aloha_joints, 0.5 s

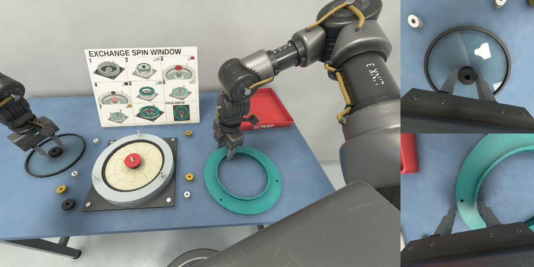R joints 108 37 -121 125 -65 1 -101, 433 -257 21, 0 0 -100, -100 -10 0, 57. L joints 101 19 -130 53 -65 30 -16, 670 323 21, 0 -1 -100, -61 79 0, 42. Torso joints 653. Base. Camera 123 -30 527, 62 -26 -74, -39 -92 0
[1.757, 0.330, -2.270, 0.922, -1.139, 0.521, -0.272, 0.38, 1.893, 0.638, -2.117, 2.183, -1.139, 0.015, -1.759, 0.51, 0.653, 0.000, 0.000, 0.000]

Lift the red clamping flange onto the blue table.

[1.756, 0.327, -2.272, 0.918, -1.139, 0.524, -0.278, 0.27, 2.007, 0.488, -2.009, 2.158, -1.173, 0.193, -1.490, 0.59, 0.652, 0.000, 0.000, 0.000]
